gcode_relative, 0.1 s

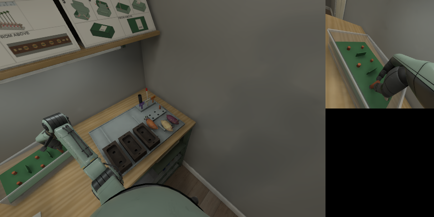R 592 457 100, 1 3 -100, 43 90 4, 1, tips 20 41 148, 22 68 150, 8 54 76, -14 52 67. Base. Camera 108 -22 748, 68 -19 -71, -27 -96 0

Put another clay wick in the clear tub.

G91 G1 X-0.3 Y0.0 Z-4.7 A0.0 B0.0 C0.0 S0.0
